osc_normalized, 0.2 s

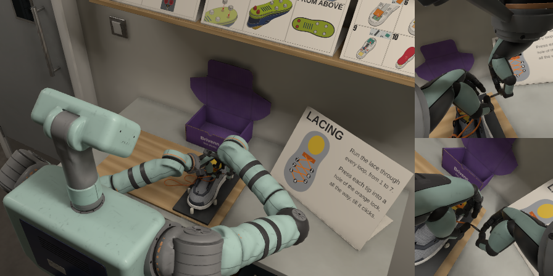R 514 -84 139, -18 13 -98, 98 -3 -18, 0, tips 14 33 90, 16 44 92, 5 38 55. L 517 -51 147, 25 -55 -79, -96 -7 -26, 3, tips 15 -28 91, 15 -51 92, 6 -37 62. Base. Camera -366 -491 1150, 66 37 -65, 49 -87 0

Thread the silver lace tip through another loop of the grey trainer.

[0.015, -0.037, 0.020, 0.030, 0.025, 0.001, 1.00, 0.000, 0.000, 0.000, 0.001, -0.006, -0.002, 0.000, 0.000, 0.000, 0.019, -0.076, 0.028, -0.017, 0.029, 0.003, 0.91, 0.000, 0.000, 0.000, 0.000, 0.000, 0.000, 0.000, 0.000, 0.000, 0.000, 0.000, 0.000]
